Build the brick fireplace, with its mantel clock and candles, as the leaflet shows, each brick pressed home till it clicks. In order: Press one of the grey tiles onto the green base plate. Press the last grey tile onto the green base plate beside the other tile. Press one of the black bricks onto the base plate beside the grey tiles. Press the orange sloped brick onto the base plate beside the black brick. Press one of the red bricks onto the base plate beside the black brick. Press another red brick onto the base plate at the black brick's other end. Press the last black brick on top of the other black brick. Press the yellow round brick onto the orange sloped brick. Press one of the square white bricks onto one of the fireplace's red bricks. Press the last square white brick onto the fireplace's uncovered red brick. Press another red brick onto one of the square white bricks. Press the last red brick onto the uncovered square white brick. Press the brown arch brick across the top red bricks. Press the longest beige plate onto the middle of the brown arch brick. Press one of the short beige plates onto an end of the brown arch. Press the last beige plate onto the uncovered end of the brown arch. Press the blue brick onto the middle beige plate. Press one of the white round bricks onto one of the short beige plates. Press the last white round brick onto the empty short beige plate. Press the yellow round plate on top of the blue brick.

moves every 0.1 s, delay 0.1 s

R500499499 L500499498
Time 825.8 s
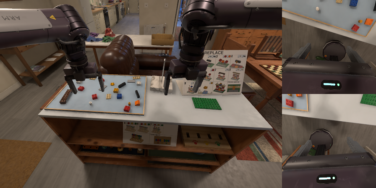C541 R538576336500600500599500514110e588502279 L440587349500600500599500514110e419510275 E492541

R500497499 L500497498
R500491498e498492502 L500491499e503493503
R500483498e498483503 L500483499e502485503
R499476498e497478502 L500477498e503480503
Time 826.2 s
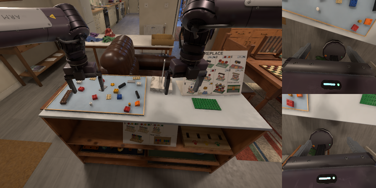C541 R538576335500600500599500514110e588503279 L440587349500600500599500514110e419511275 E492541

R499474498e496478501 L499475498e504480502
R500475499e496479502 L499475499e504480502
R500479499e497480503 L500478499e503481503
R500479499e497479502 L500479499e503481503
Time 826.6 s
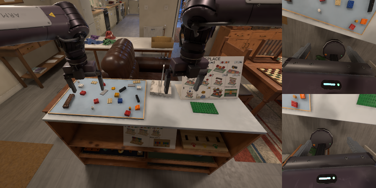C541 R538574336500600500599500514110e588503279 L440586349500600500599500514110e419510275 E492541

R500479499e497479502 L500479498e503481502
R499480499e498481503 L500480498e502482502
R499485498e499483504 L500485498e501484503
R500492498e499489504 L499492498e500490504
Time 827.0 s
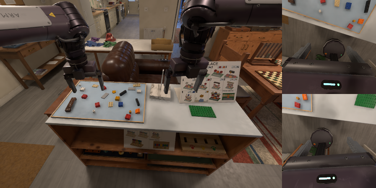C541 R538575336500600500599500514110e588503278 L440586349500600500599500514110e419510275 E492541

L499498499
hold
hold
hold
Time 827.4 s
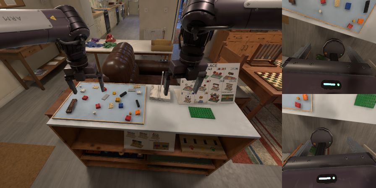C541 R538577336500600500599500514110e589502279 L440588349500600500599500514110e419510275 E492541

hold
B503499495
B509497486
B516495474
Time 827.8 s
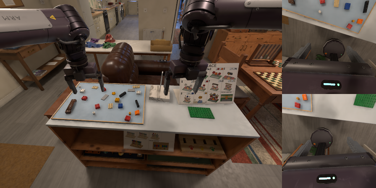C541 R538576336500600500599500514110e589502280 L440587349500600500599500514110e419510275 E492541

B523492462
B529490452
B534487443
B538485436
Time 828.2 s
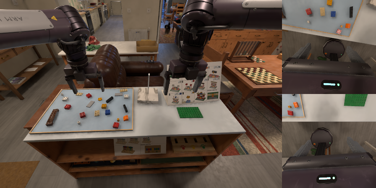C541 R538576336500600500599500514110e587502280 L440588349500600500599500514110e418510272 E492541

B541484430
B543484426
B544483424
B544482425
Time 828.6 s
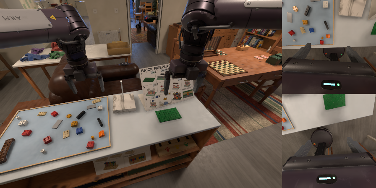C541 R538576336500600500599500514110e587502279 L440587349500600500599500514110e417510270 E492541

B544483426
B542484430
B538486436
B533487444
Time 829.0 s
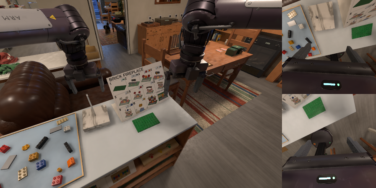C541 R538576335500600500599500514110e587502278 L440587348500600500599500514110e417510270 E492541

B528490453
B522492462
B515495473
B508497486
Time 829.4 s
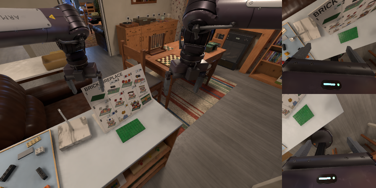C541 R538576335500600500599500514110e588502277 L440587348500600500599500514110e417510272 E492541

hold
hold
R498499498
hold
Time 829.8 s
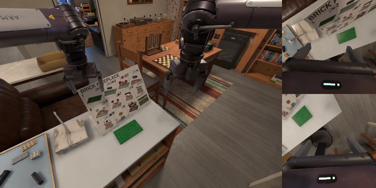C541 R538576335500600500599500514110e589502279 L440587348500600500599500514110e418510275 E492541

hold
hold
hold
hold
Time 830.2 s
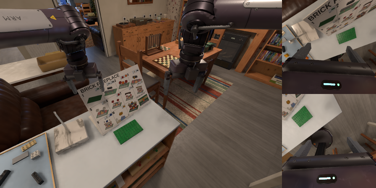C541 R538577336500600500599500514110e588502279 L440588349500600500599500514110e419510275 E492541

hold
hold
E506501
E526504
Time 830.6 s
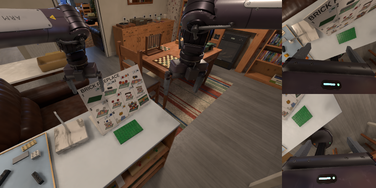C541 R538576336500600500599500514110e589502279 L440587349500600500599500514110e419510276 E492541

E556509
E589514
E617518
E635520
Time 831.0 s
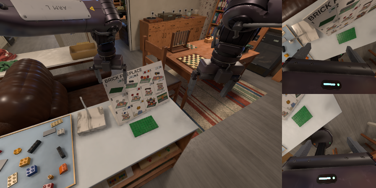C544 R565575322500600500599500488110e599501255 L474586360500600500599500488110e434509295 E507543

E640521
E632520
E612517
E581512
